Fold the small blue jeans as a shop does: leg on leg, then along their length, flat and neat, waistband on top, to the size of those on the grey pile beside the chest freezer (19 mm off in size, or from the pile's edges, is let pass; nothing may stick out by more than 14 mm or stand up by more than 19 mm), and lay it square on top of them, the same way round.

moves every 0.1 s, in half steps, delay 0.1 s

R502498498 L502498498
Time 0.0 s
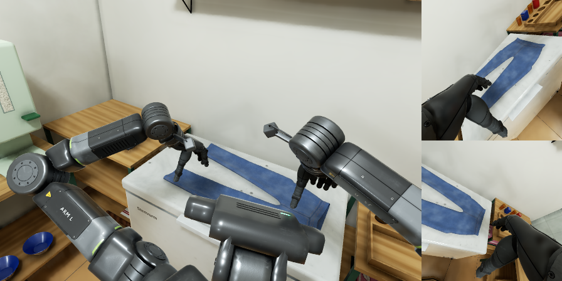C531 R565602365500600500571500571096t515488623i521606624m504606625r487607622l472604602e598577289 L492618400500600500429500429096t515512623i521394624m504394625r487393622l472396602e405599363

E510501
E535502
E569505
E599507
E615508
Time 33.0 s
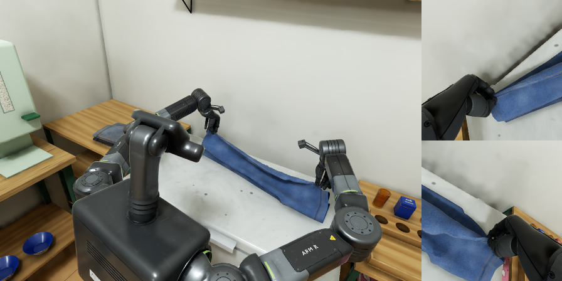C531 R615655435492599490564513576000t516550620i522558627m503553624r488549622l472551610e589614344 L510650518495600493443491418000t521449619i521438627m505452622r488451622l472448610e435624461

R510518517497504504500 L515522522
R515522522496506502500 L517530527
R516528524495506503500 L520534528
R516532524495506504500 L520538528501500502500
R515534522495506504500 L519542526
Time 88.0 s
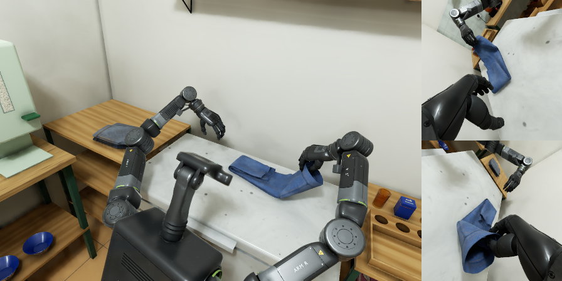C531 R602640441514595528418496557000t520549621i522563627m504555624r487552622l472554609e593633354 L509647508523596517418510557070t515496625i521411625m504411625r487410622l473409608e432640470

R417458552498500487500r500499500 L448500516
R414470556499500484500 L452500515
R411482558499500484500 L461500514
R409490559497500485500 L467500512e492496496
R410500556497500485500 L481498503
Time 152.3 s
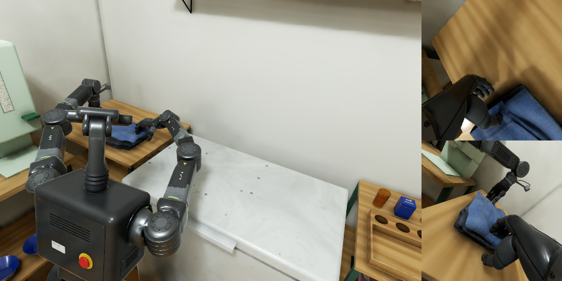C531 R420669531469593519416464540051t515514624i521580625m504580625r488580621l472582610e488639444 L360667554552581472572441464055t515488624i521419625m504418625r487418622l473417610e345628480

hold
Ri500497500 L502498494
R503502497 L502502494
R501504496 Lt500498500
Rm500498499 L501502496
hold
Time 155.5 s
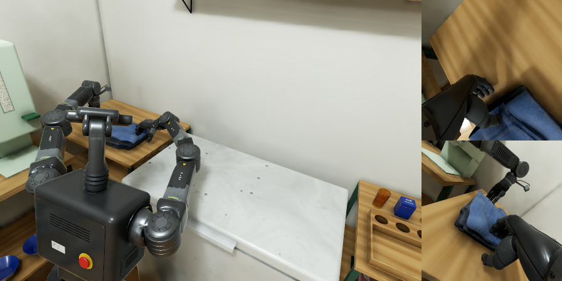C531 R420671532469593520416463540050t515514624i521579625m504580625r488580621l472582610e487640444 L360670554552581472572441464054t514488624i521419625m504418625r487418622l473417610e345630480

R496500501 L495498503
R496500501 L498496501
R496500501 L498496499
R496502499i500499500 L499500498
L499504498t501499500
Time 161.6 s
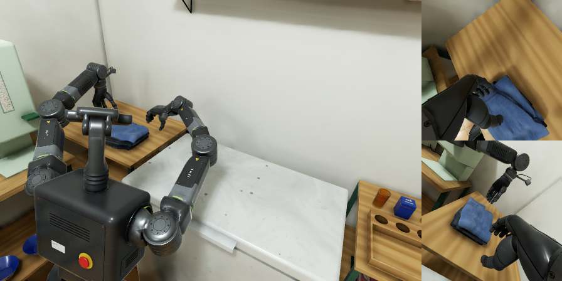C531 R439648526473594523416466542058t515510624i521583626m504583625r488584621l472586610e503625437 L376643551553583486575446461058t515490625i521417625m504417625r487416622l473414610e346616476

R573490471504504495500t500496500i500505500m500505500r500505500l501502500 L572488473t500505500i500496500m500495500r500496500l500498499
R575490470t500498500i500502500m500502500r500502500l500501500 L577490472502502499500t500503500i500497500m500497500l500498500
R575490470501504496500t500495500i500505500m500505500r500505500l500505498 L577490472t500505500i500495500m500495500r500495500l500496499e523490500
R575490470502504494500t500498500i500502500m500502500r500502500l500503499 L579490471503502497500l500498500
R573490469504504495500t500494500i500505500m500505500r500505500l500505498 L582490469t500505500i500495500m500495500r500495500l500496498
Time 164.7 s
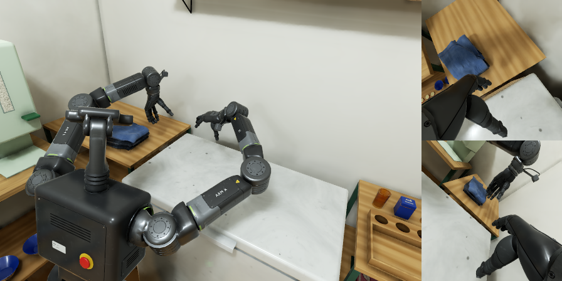C531 R504640503490594534417473549096t515488623i521606624m504607626r487607621l473601604e543623404 L449636527556582491572446455096t515512623i521394624m504394625r487393622l472396602e378608477

hold
hold
hold
hold
hold
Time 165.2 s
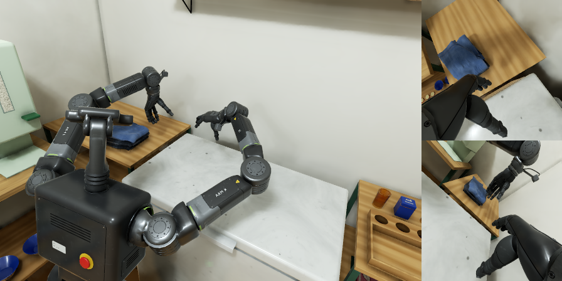C531 R504640503490594534417473549096t515488623i521606624m504607626r487607621l473601604e543623404 L449636527556582491572446455096t515512623i521394624m504394625r487393622l472396602e378608477

done
